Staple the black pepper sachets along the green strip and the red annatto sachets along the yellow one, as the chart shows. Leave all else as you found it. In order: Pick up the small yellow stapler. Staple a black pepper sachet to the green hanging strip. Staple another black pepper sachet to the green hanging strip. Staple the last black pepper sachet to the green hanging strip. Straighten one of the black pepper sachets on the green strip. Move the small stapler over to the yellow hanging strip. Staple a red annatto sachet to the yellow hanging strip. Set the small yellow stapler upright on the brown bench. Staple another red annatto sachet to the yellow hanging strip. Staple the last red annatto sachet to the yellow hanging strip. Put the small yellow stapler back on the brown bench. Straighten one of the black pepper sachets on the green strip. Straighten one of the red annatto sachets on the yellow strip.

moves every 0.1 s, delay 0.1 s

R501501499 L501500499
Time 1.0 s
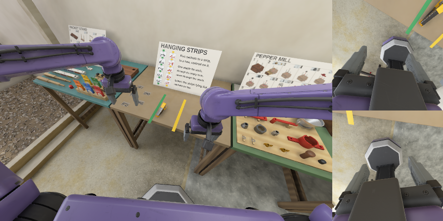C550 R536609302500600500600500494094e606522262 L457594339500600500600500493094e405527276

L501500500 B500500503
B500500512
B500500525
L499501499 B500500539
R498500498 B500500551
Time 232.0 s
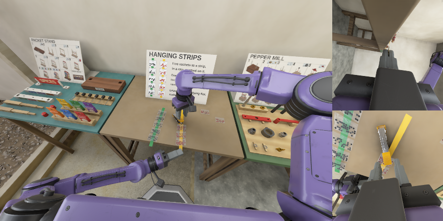C550 R522618342503600494589500546032e583542294 L521638300592500538500400500001e390625258

hold
hold
R500498500500500500468
hold
R500500500
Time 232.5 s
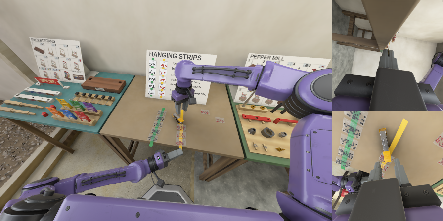C550 R522614343503600493588501547008e582541294 L521638300592500538500400501001e390625258

hold
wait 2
R500500500501500500500
R501509497
R510557479e517517503
R517594464e524529506
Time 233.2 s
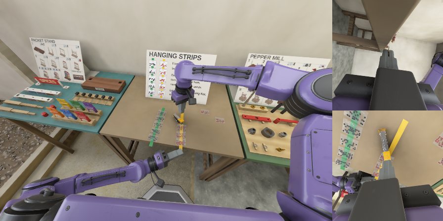C550 R522617343503600494589500546000e583542294 L521638300592500538500400501001e390625258

R506547483e511515504
R490466511e490490498
R489429514
R497443501
R505471488
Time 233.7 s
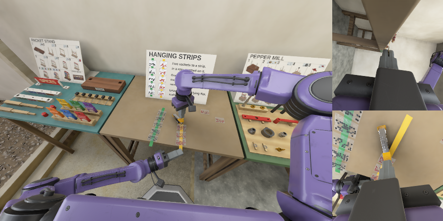C550 R522617340503600494589500546000e585541293 L522638300592500538499400501001e391625257

R508488488
hold
hold
R499499500500500500500
hold
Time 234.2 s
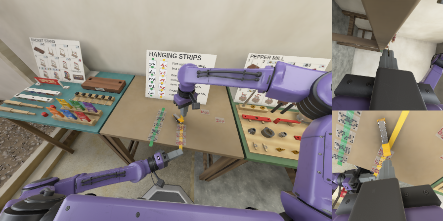C550 R524614338503600494589500547000e587539291 L521638300592500538500400501001e390625257

R501500500500500500540
R500505500500500500540
R499510501500500500533
R499516502
R499519502
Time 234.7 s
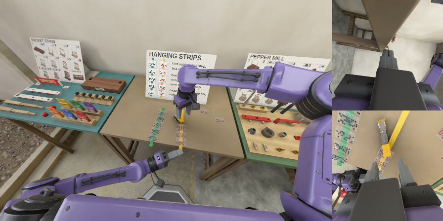C550 R524616338503600494589500547046e586540291 L521638300592500538500400501001e390625258

R499521502e499511507
R499522502e499512507
R499524502e499513507
R499525501e499513507
R500525501
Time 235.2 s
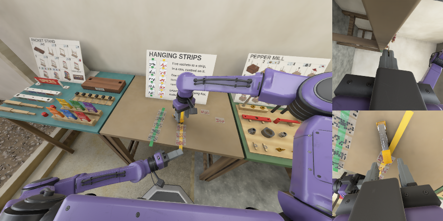C550 R523624339503600494589500547046e586544294 L521638300592500538500400501001e390625258

R500522500
R500516500
hold
hold
hold
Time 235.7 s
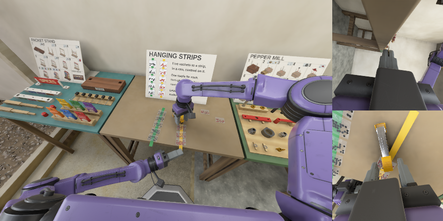C550 R523630339503600494589500547046e585547295 L521638300592500538500400501001e390625258

hold
R500500500500500500460
R500500500500500500460
R500500500500500500472
hold
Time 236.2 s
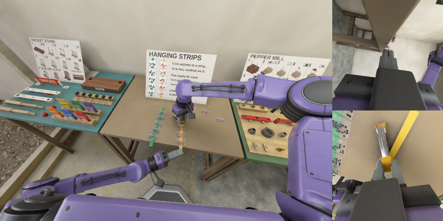C550 R523630339503600494589500547020e585547295 L521638300592500538500400501001e390625258

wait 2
R501500505
R502499511
R503499518
R503499522
R503500524
R503500525
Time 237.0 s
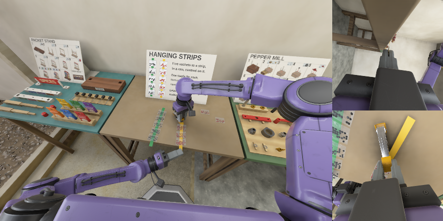C550 R524630344503600494588500547020e583548297 L521638300592500538500400501001e390625258

R503500525
R503500525e492511506
R502500522e492511506
R502500518
R501500512
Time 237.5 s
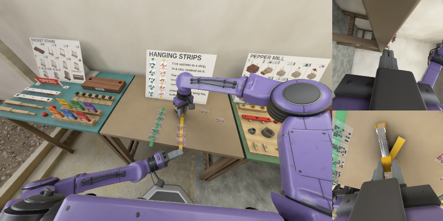C550 R525630353503600494589500547020e580552299 L521638300592500538500400501001e390625258

hold
hold
hold
hold
R500500500500500500524
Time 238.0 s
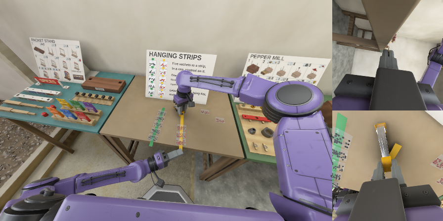C550 R525630355503600494588500547020e579553300 L521638300592500538500400501001e390625258

hold
hold
hold
R501499500500500500518
R500492500
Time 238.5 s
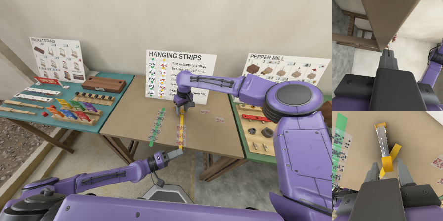C550 R525630355503600494588500547062e579553300 L521638300592500538500400501001e390625258

R503485500500501500500
R517480498501505500500
R535480496501509500500e529486486
R555485494502515501500e544487480
R569493493502518501500e553491475
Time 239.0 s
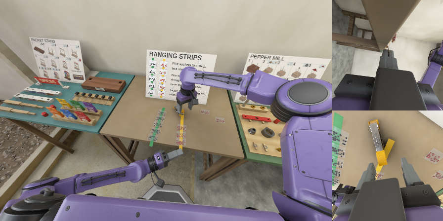C550 R533624355503600495592500540062e586549296 L521638300592500538499400501001e390625258

R576500492502520501500e555495472
R579504492502521501500e553499470
R579508492502522500500e550502468
R579511492502522500500e546506468
R577513492502521500500e542508468
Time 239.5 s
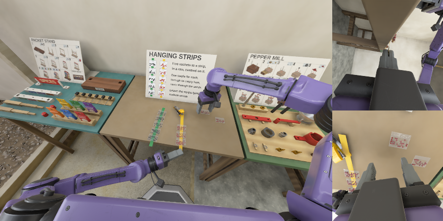C550 R562625352500600498599500514062e606548285 L521638300592500538500400501001e390625258

R573514492502520500500e537510470
R560512493501516500500
R545509495501512500500
R527505497
hold
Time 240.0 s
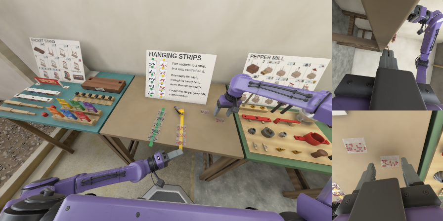C550 R584630350499600500600501493062e616551276 L521638300592500538500400500001e390625258

hold
hold
hold
hold
R497506497500503499497
R495513495500506499500
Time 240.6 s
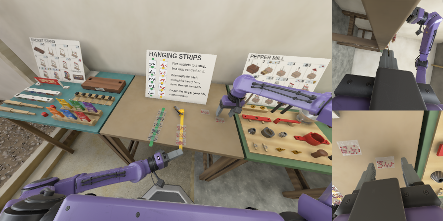C550 R585630349500600500600500492061e617551275 L521638300592500538500400501001e390625257

R493519492500509499500
R494521492500509500500
R495519494500507500500
R497515496
R498510498
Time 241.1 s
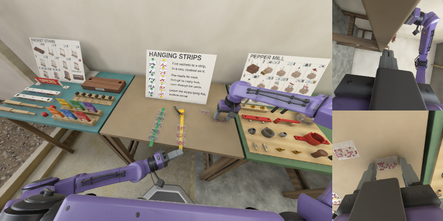C550 R583637347501600500598499482059e616552276 L521638300592500538500400501001e390625258

R499505499
hold
hold
hold
R500500500500500500490
hold
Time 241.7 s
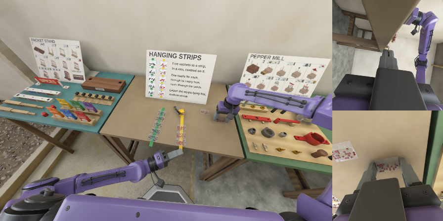C550 R583638347501600500598500482056e616552276 L521638300592500538500400501001e390625257

hold
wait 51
R500498500
R500494500
R500489500e502499497
R500484499
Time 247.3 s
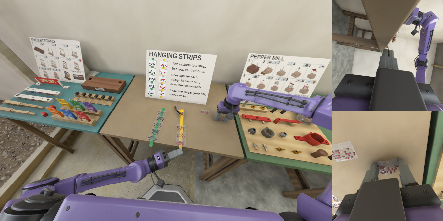C550 R583637347501600500598499482049e616552276 L521638300592500538500400501001e390625257

R500484500
R500488500
hold
hold
hold
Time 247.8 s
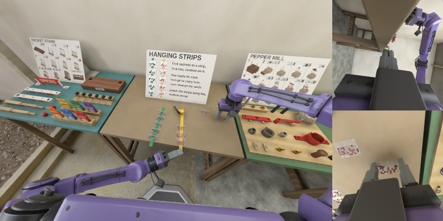C550 R583633347501600500598500482049e617551275 L521638300592500538500400501001e390625258

hold
R492500499
R481500498500499500500
R463499496
R446499495500498500500e479491518
R434498494500498500500e473490522
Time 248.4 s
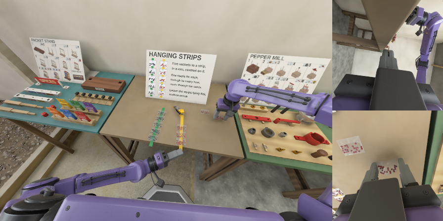C550 R576633346501600500598499482049e613548278 L521638300592500538500400501001e390625257

R427498493499497501500e467490525
R424498493500497501500e463490526
R423499493500497501500e459491526
R427500494e458493525
R432502495500498501500e458496523
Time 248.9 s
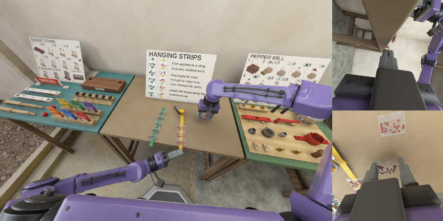C550 R549632344501600500599499486049e600545287 L521638300592500538500400501001e390625257

R440504498e460500522
R448507501e463503519
R459509502e470505516
R470511503
R482512502
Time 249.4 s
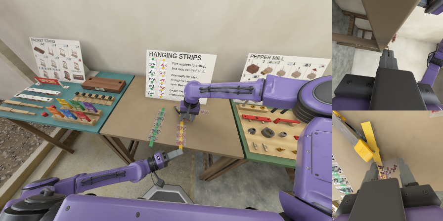C550 R529634344500600499599500487049e586545294 L521638300592500538500400501001e390625257

R491513501
R497510500
R499506500500500500513
R500502500
hold
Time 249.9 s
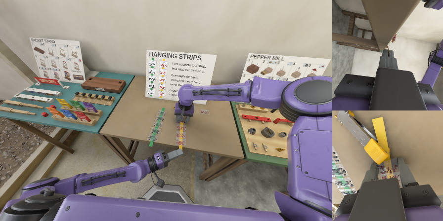C550 R525638344500600500599500487062e584547296 L521638300592500538500400501001e390625257

hold
hold
hold
R500491501
R500484503500498500500
R500480509499487500500
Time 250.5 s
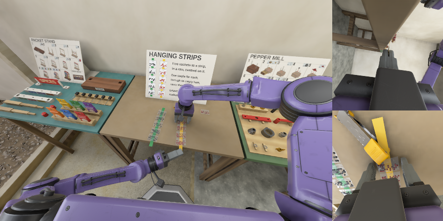C550 R525636344500600499599500487062e584546296 L521638300592500538500400501001e390625257

R500482516497474500500e499510505
R500487523496461499500e495520510
R500491527495455499500e490525513
R500494525495459499500e487523512
R501496520496468499500
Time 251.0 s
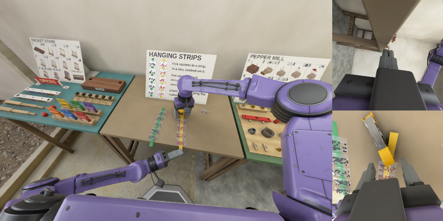C550 R525631352502600495595500530062e582552299 L521638300592500538500400501001e390625257

R500497512498480500500
hold
hold
hold
hold
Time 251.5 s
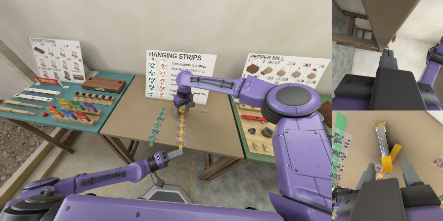C550 R525630355503600493588501547062e580555300 L521638300592500538500400501001e390625257

hold
R500500500500500500460
R500500500500500500460
R500500500500500500460
R500500500500500500478
hold
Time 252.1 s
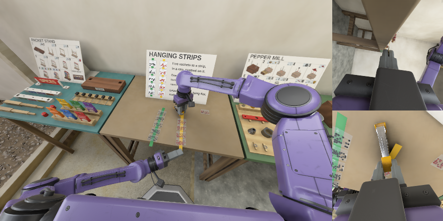C550 R525630355503600493588501547020e580555300 L521638300592500538500400501001e390625257

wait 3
R500500497
R500500494
R500500491
R499500490
R499500490500500499500
R499500490
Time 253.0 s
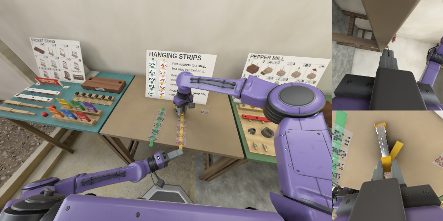C550 R525630353503600494588500547020e581553299 L521638300592500538500400501001e390625257

R499500490
R499501490
hold
R500501495500500500500
hold
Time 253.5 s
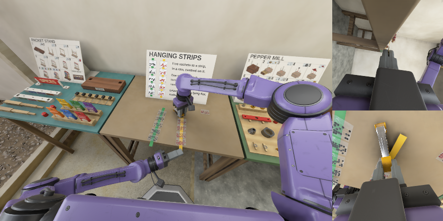C550 R525630350503600494588500547020e582552298 L521638300592500538500400500001e390625257

hold
hold
hold
R500500500500500500512
hold
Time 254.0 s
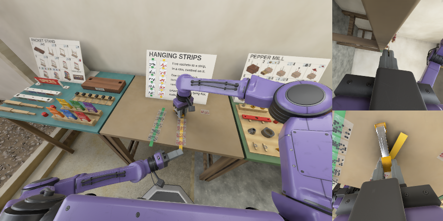C550 R525631349503600494588500547032e583552298 L521638300592500538500400501001e390625257

hold
hold
R500495501
R500488501
R498475504499500500500e497493498
R496461509e493490498
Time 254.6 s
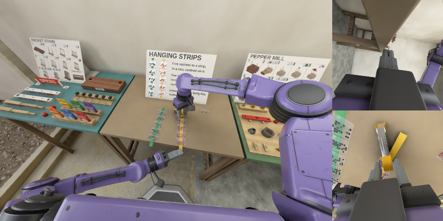C550 R525628349503600494588500547032e582550298 L521638300592500538500400501001e390625257

R495456512
R495459514
R496470511
hold
R499492503
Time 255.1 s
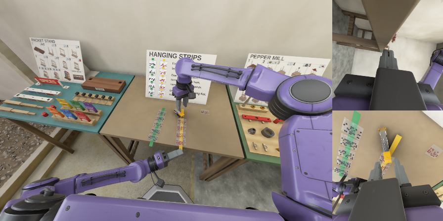C550 R523614354503600493588500547032e579547297 L521638300592500538500400501001e390625257

hold
R500499500500500500468
hold
R500500500
hold
